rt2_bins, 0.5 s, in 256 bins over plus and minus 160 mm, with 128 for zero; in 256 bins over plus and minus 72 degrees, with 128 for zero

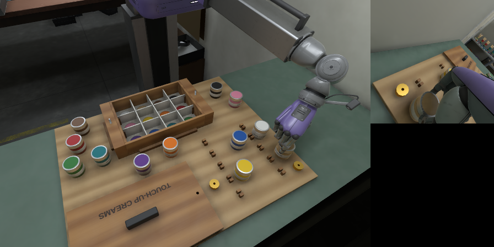R 868 39 866, 0 0 -100, 30 -95 0, 21, tips 15 18 122, 15 75 123, 6 33 80, -8 30 73, -17 30 64. Base. Camera 1060 -397 1384, -59 30 -75, 45 89 0

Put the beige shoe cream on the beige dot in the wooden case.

0 105 109 190 128 128 119 240 128 128 128 128 128 128 128 127 124 128 127 124 128 129 125 128 128 128
